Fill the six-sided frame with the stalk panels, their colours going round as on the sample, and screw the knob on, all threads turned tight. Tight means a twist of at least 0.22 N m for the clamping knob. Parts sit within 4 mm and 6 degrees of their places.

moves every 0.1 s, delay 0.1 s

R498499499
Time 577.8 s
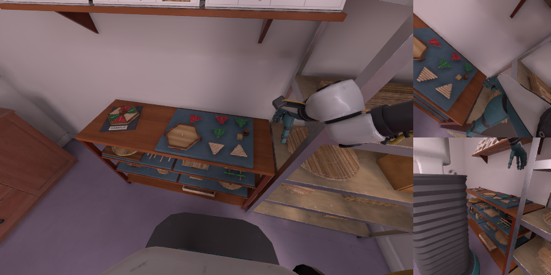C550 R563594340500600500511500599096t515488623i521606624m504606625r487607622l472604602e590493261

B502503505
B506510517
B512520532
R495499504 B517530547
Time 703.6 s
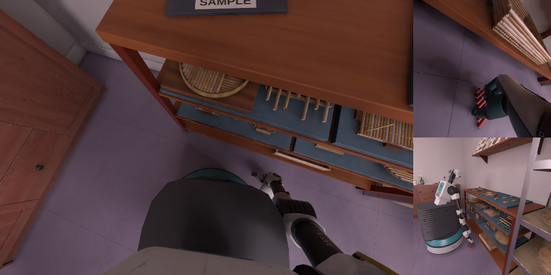C577 R582753232497598480573516566000t518523628i520541564m506536573r487611619l481534563e557622214

Rr500505498
hold
Rr500502499
Rr500502500
hold
R500497500e502500495
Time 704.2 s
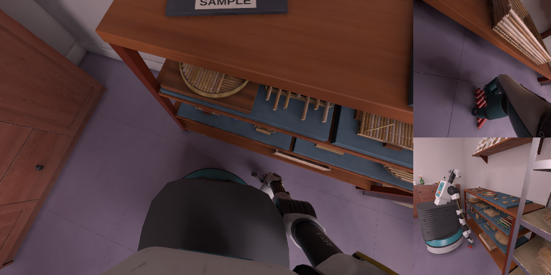C577 R582753232497598480573516566000t518523628i520541564m506536573r487618617l481534563e557622214

R501496499r500501500e504500486
R502494499
R501491499
R500489500
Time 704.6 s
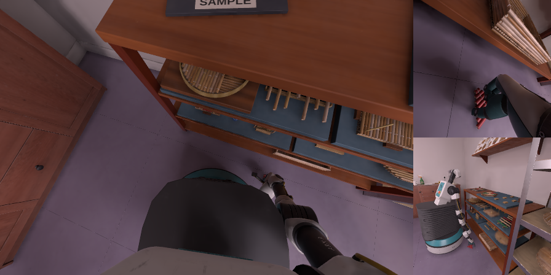C577 R582752232497598480573516566000t518523628i520541564m506536573r486619617l481534563e558622209

R500488500
R501488501
R501489501
R500491500
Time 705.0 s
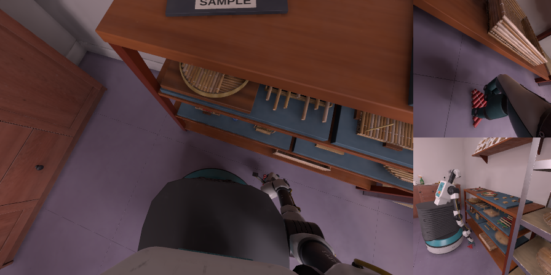C577 R582748232497598480573516566000t518523628i520541564m506536573r486619617l481534563e560621198

R501493501
R500495500
hold
hold
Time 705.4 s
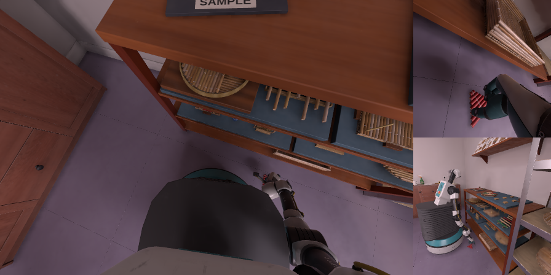C577 R582746232497598480573516566000t518523628i520541564m506536573r486619617l481534563e561620194

hold
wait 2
B498499503
B494495510
B488489521
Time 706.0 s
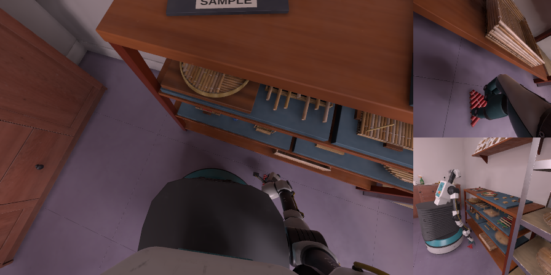C578 R583746232497598480573516566000t518523628i520541564m506536573r486619617l481534563e561620194

B481482533
B474477544
B469472554
B465467561
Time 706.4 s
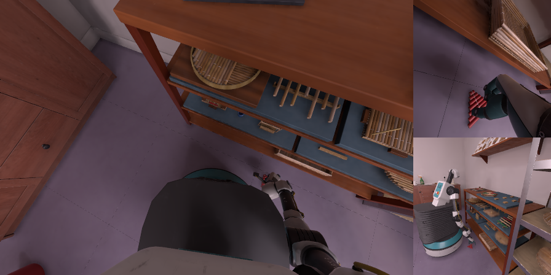C577 R582746232496598480573516566000t518523628i520541564m506536573r486619617l481534563e560620194

B461463569
B459461573
B457459577
B456457578
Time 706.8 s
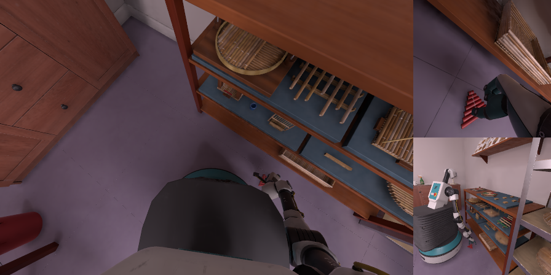C577 R583746232497598480573516566000t518523628i520541564m506536573r486619617l481534563e560620195

B456457578
B457459576
B460462571
B463465566
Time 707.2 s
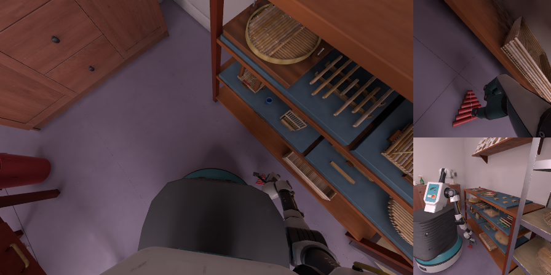C577 R582746232497598480573516566000t518523628i520541564m506536573r486619617l481534563e559620195

B468469558
B472474550
B477480540
B483485529
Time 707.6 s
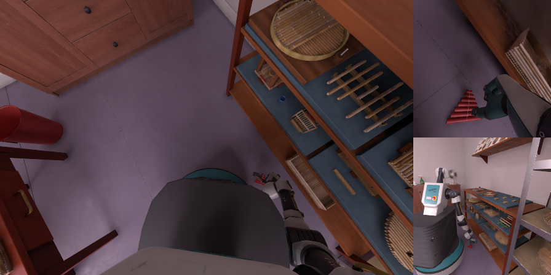C577 R582746233496598480573516566000t518523628i520541564m506536573r486619617l481534563e560620195

B490491517
B495496508
B495497509
B489494518
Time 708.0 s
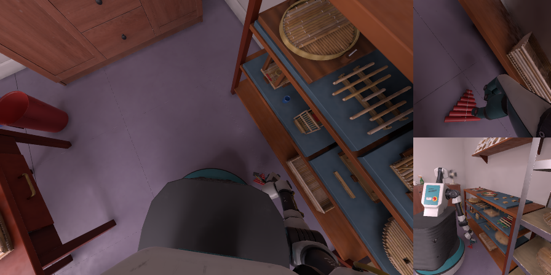C577 R582746232497598480573516566000t518523628i520541564m506536573r486619617l481534563e560620194

B482489530
B475484542
B469480553
B464477562
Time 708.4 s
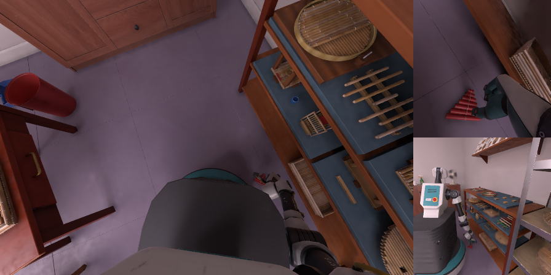C578 R583746232497598480573516566000t518523628i520541564m506536573r486619617l481534563e560620194

B460474569
B457471575
B455470578
R500499500 B454469580
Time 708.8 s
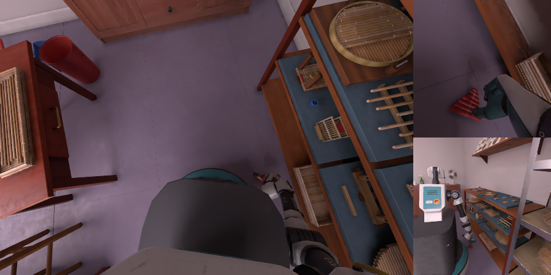C577 R583746232497598480573516566000t518523628i520541564m506536573r486619617l481534563e560620194

B455469579
B456470577
B458472573
B462474567
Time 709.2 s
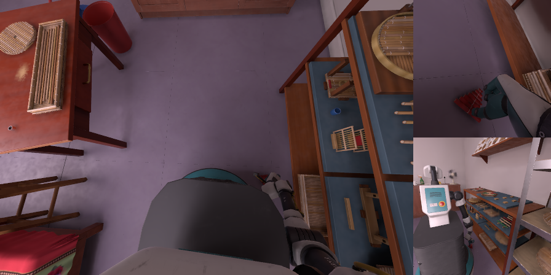C577 R582746232497598480573516566000t518523628i520541564m506536573r486619617l481534563e560620195

B466478559
B472482549
B478486538
B484490527
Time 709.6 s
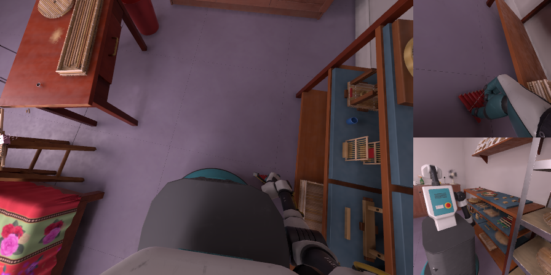C577 R582746233497598480573516566000t518523628i520541564m506536573r486619617l481534563e560620195

B491495515
hold
hold
hold
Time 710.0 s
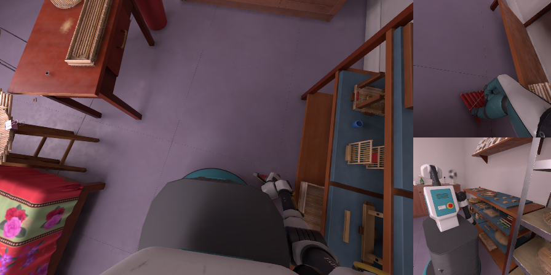C577 R582746232497598480573516566000t518523628i520541564m506536573r486619617l481534563e561620194

R498500499500499500500
R496503498500498500500
R494504498500498500500
R494504498500498500500
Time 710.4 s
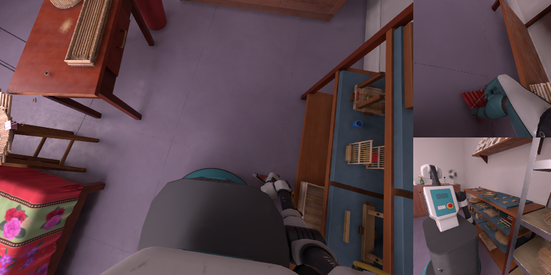C577 R581747232497598480572516567000t518523628i520541564m506536573r486619617l481534563e560620195

R496505499
R498505500
R499504500
R500503500
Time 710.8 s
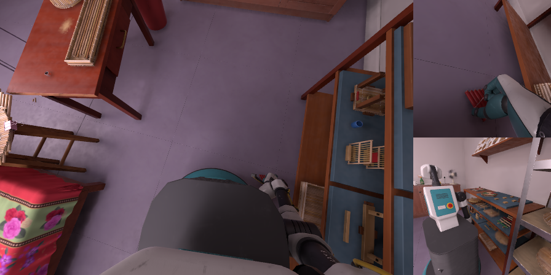C577 R580750231497598480571516568000t518523628i520541564m506536573r486619617l481534563e559621199

R500503500
R500502500
R499501500
R500500500
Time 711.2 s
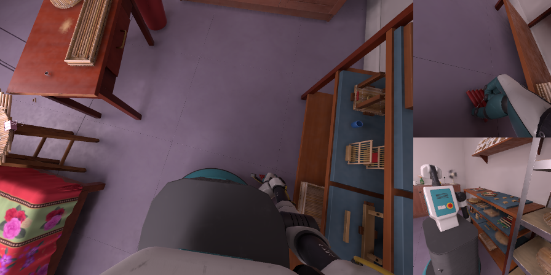C577 R580751231497598480571516568000t518523628i520541564m506536573r486619617l481534563e558622204

R500500500
hold
hold
hold
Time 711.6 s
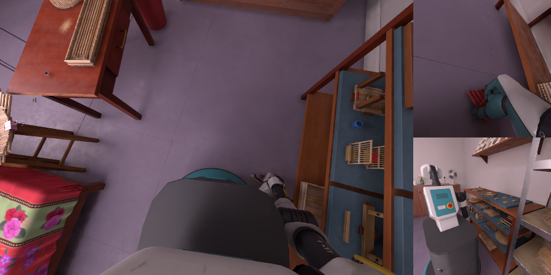C577 R580752231497598480571516568000t518523628i520541564m506536573r486619617l481534563e557622207

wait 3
R500498500
R501499500501501500500
hold
R500499501
R500499500
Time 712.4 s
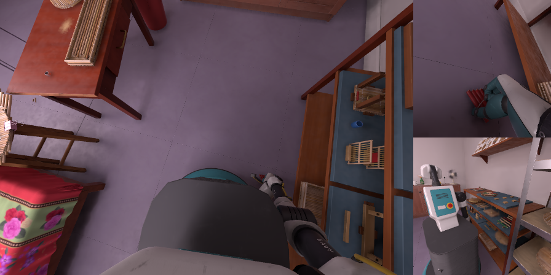C577 R580752231497598481572516568000t518523628i520541564m506536573r486619617l481534563e557622209

hold
hold
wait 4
Rr501493503
Rr500492503
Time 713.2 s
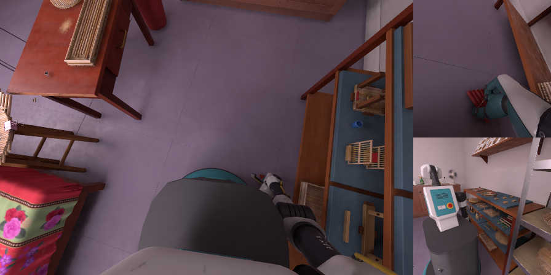C577 R580753231497598481572516568000t518523628i520541564m506536573r486619617l481534563e556622211

Rr500492503
Rr500493502
Rr500494502
Rr500495501
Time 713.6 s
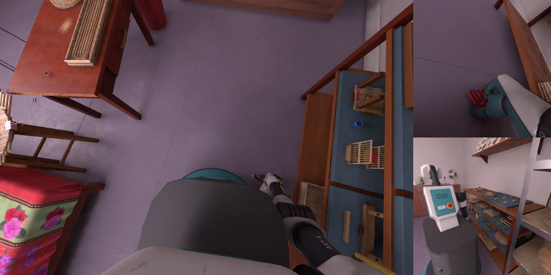C577 R580753231497598481572516568000t518523628i520541564m506536573r487610621l481534563e556622211

Rr501494502
Rt499498500r501493502
Rt499494500
Rt499495500r501495501
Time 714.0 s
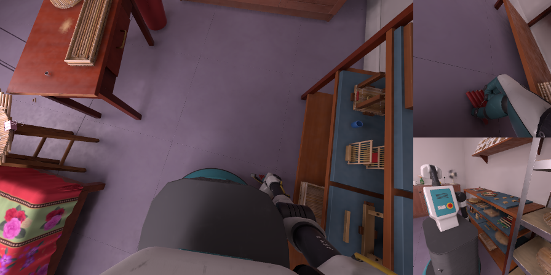C577 R581753231497598481572516568001t518522628i520541564m506536573r487606622l481534563e556622211

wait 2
Rr500497501
hold
Rt499498499
hold
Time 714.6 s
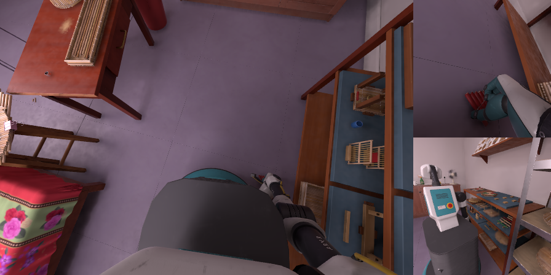C577 R581753231497598481572515568006t517518628i520541564m506536573r487604622l481534563e556622211

Rt501508500
Rt504514500
Rt503514500
Rt502515499
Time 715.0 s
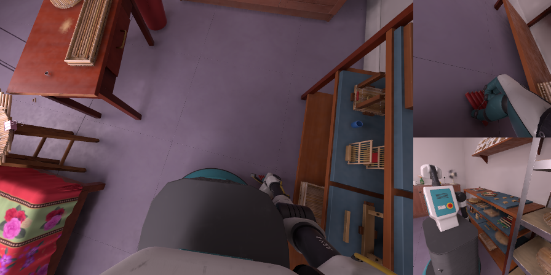C577 R581753231497598481572515568002t518521627i520541564m506536573r487604622l481534563e556622210

Rt501515499
R500498500500500500500
Rt500512499
R501498501t499509499r501494501
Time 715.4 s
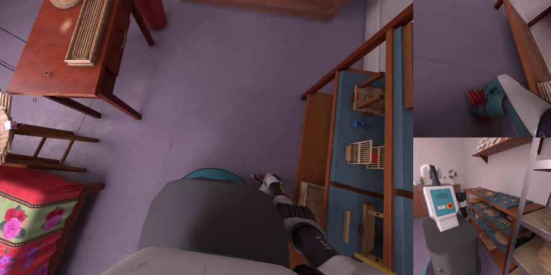C577 R580753231497598481572515568000t520526628i520541564m506536573r487606622l481534563e556622210

Rt498507499
hold
Rt498508499
Rt499509499
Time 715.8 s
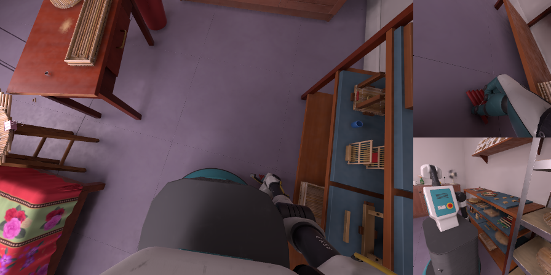C577 R580753231497598481572515568000t520526628i520541564m506536573r487607621l481534563e556622211

hold
R501496501
R501495501
R501493500
R501492500
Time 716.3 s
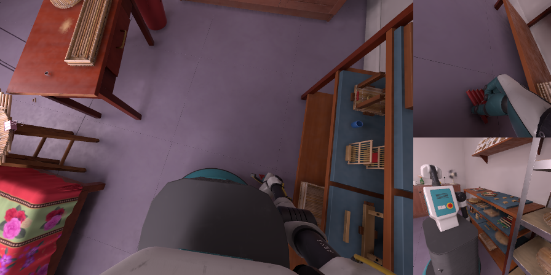C577 R580752231497598480572516568000t520527628i520541564m506536573r487607621l481534563e557622208

R501491499
R500490500
R500489500
R500489500
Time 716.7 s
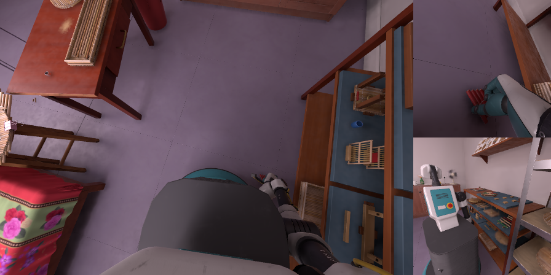C577 R581749231497598480572516568000t520527628i520541564m506536573r487607621l481534563e558621200

R500489500
R499491499
R499493500
R500495500
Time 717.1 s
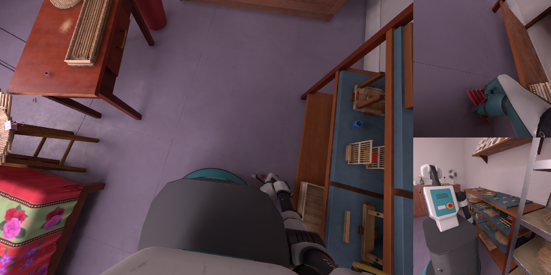C577 R580746231497598480572516568000t520527628i520541564m506536573r487607621l481534563e560620193

hold
hold
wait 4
R500499499
hold
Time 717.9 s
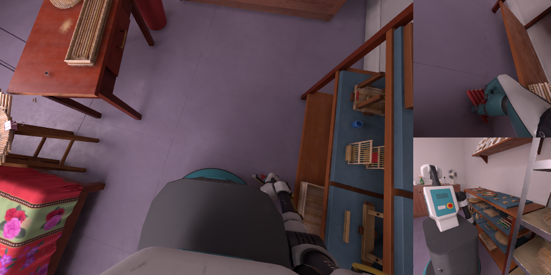C577 R581745231497598481572516568000t520527628i520541564m506536573r487607621l481534563e560620191

hold
hold
R502497502501498499500
R504496504503496498500
R507495506505494497500
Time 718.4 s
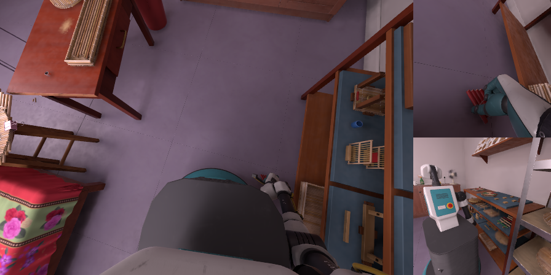C577 R581745232498598481571514569000t520527628i520541564m506536573r487607621l481534563e560620192

R508494506506492497500
R508493508507490498500
R506493508507489498500
R504493509507489499500
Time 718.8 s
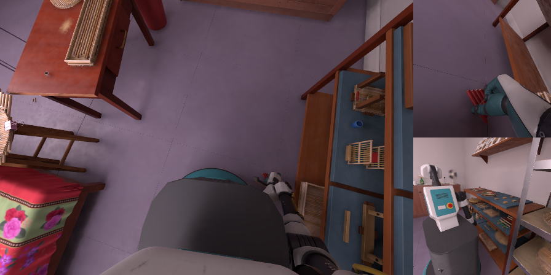C577 R584743235503599490562506578000t520527628i520541564m506536573r487607621l481534563e561619190

R502493509506489500500
R502492508505490500500
R500492508505489500500
R498492507505489501500
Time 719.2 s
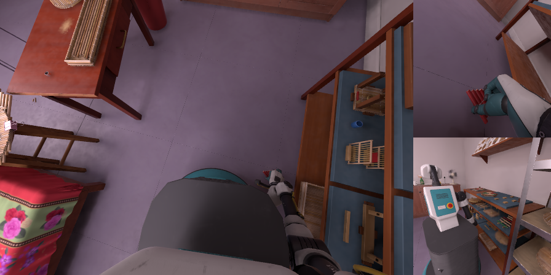C577 R585741239504600498550500587000t520527628i520541564m506536573r487607621l481534563e561619189

R497492507504489502500
R497491507503489502500
R497491507503489502500
R496491506502489502500
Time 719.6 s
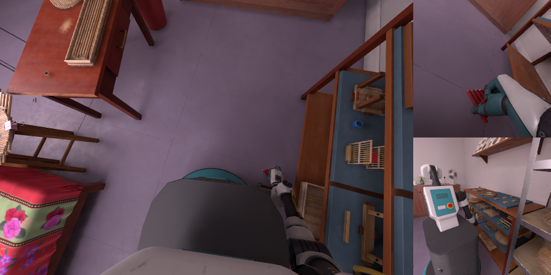C577 R584739242501600504536496593000t520527628i520541564m506536573r487607621l481534563e562618187

R495491506501488502500e497500496
R495490506500488502500e494500495
R493489507500489503500
R495488506499489502500
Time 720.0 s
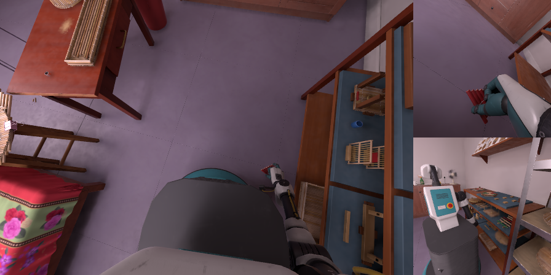C577 R582736244497600504521496598000t520527628i520541564m506536573r487607621l481534563e561618185

R495488506499489502500
R494487507498489502500
R495485508498490502500
R495483510498490502500
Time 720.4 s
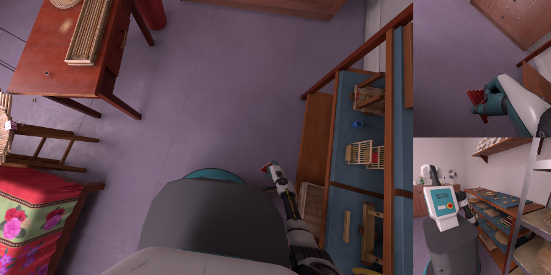C577 R580732247494600502506499600000t520527628i520541564m506536573r487607621l481534563e562617183

R496480512498490502500
R497476515497490501500
R498473517497491501500
R499468521497492501500
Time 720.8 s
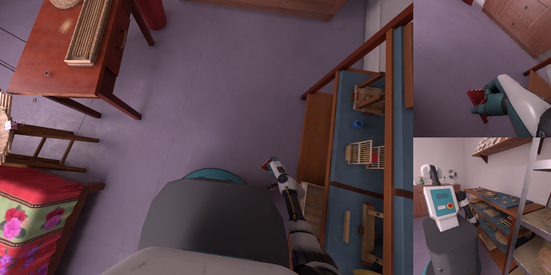C577 R578724252492600497492502600000t520527628i520541564m506536573r487607621l481534563e563616181

R499464522496493501500
R500462522496495500500
R501461521495496500500
R502460519495498499500
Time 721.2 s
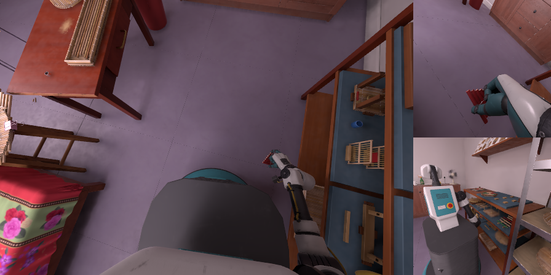C577 R578710260491599491483508598000t520527628i520541564m506536573r487607621l481534563e566614180

R502460518494499498500
R501460515494501498500
R501458515494503497500
R501458513494505496500
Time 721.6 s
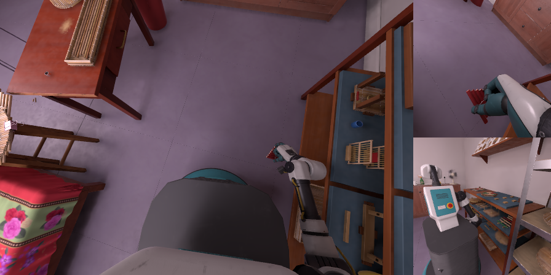C577 R579695267494598483483516597000t520527628i520541564m506536573r487607621l481534563e570613180

R501457513495506495500
R501456512496508494500
R500454511497510494500
R499452511498511494500
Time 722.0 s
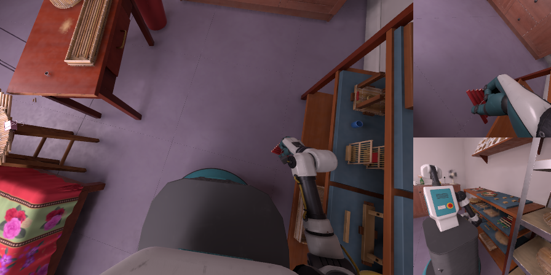C577 R579678271499597477494523597000t520527628i520541564m506536573r487607621l481534563e572612181

R499451510499512494500
R499451509500514494500
R500450507501516495500
R501449506502517495500
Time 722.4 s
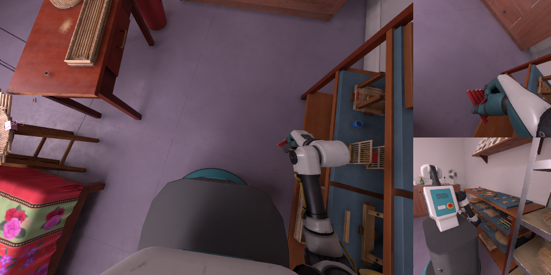C577 R579659275502597476514523596000t520527628i520541564m506536573r487607621l481534563e571614183

R502450504503518495500
R503457502503516496500
R503465500503514497500
R503474499502511498500
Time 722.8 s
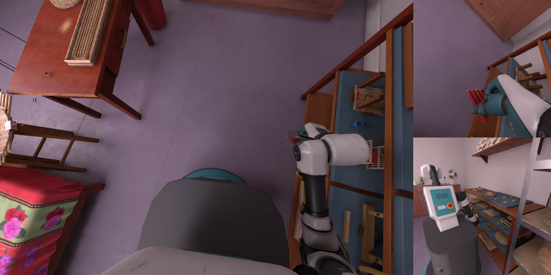C577 R581641277503598480537518591000t520527628i520541564m506536573r487607621l481534563e569616188

R502481499502508499500
R501489499
hold
hold
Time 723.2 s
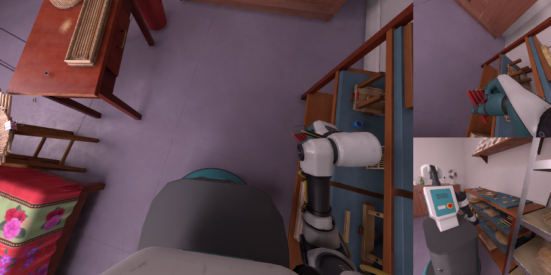C577 R582635277502598482546515588000t520527628i520541564m506536573r487607621l481534563e570616191

hold
hold
hold
R498498500
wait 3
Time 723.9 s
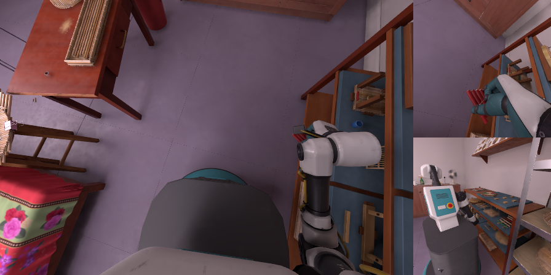C577 R581635277502598482545515588000t520527628i520541564m506536573r487607621l481534563e569617191

R499495500
R500486501e497491503
R500476501501500500500e493480502
R500471500e489473500
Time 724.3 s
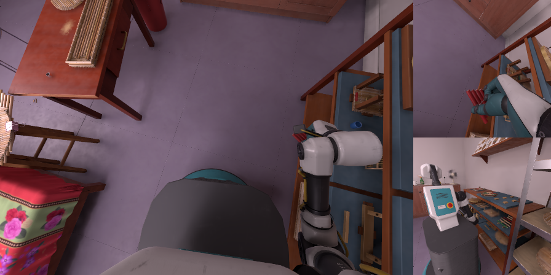C577 R581634278502598482545515588000t520527628i520541564m506536573r487607621l481534563e569619193

R499477498e488474499
R499484499499500500500e489479499
R499493499e492487499
R499499498499500500500
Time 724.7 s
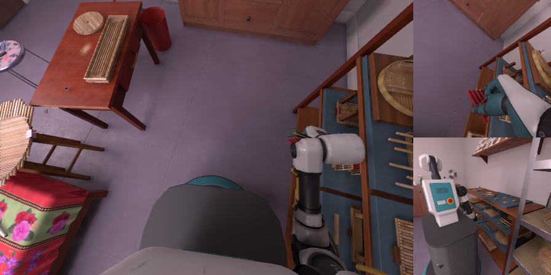C572 R582641286502598482546515588000t520527628i520541564m506536573r487607621l481534563e565623201

hold
hold
hold
hold
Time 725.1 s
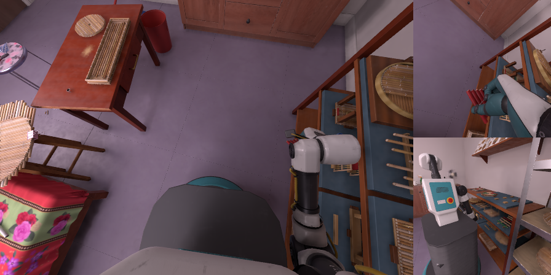C572 R582642286502598481546516587000t520527628i520541564m506536573r487607621l481534563e564623200

hold
R500495500
R500491500e499494501
R499487500e497489501
R499483500e495484500
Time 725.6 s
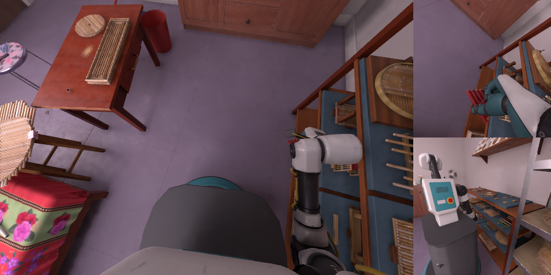C572 R582641286502598481546516587000t520527628i520541564m506536573r487607621l481534563e565623201

R499482500501500500500e495481499
R500478500e495477499
R500475500e495475500
R499472500e496474502
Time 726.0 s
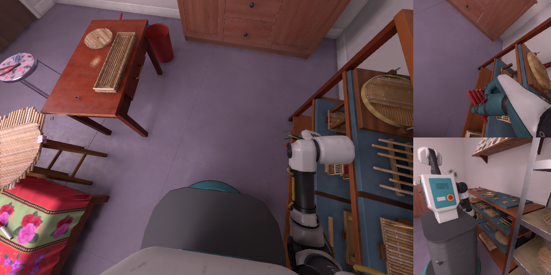C569 R583644292502598483546515587000t520527628i520541564m506536573r487607621l481534563e563625206

R499471500e496474502
R499472499e496474501
R499474499e496474500
R499476499e496475499
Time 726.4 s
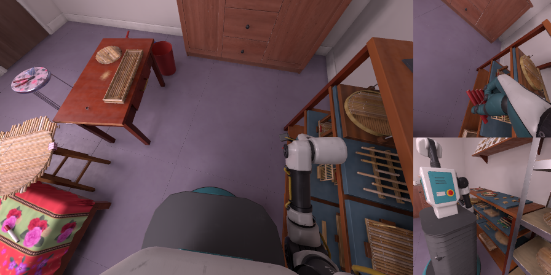C566 R584646299502598483546514587000t520527628i520541564m506536573r487607621l481534563e562628213

R500476500e496475500
R500477500e496475499
R499476499e496474499
R499475499e496474499
